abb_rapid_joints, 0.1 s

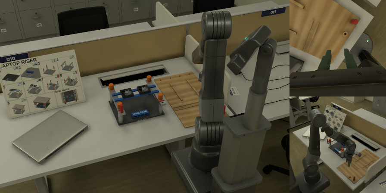R joints 17 21 110 0 49 -141, 372 -163 155, 0 0 -100, -83 -56 0, 33. Torso joints 454. Base. Camera -843 581 1213, 75 -25 -61, -33 -94 -2
MoveAbsJ [17.0,20.9,110.3,0.0,48.7,-141.0], vmax, fine, tool0;
g_MoveTo 32.6;
Set_torso [454.0];
Set_base [0.0,0.0,0.0];

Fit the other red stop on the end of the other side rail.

MoveAbsJ [21.5,23.7,109.7,-0.4,46.4,-145.2], vmax, fine, tool0;
Set_base [-0.1,0.0,0.0];
